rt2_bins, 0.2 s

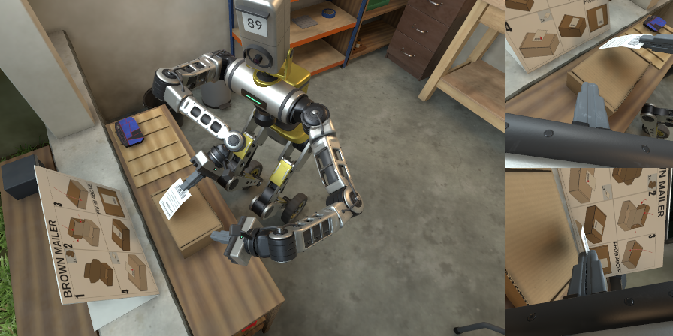R 493 59 911, 85 -22 -47, 45 -12 88, 0. L 545 250 929, 28 -80 -53, -94 -33 0, 0. Base. Camera 722 518 1681, -45 -37 -81, -66 75 2

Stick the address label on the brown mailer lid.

0 128 128 128 128 127 128 254 128 128 128 128 128 128 255 128 128 128
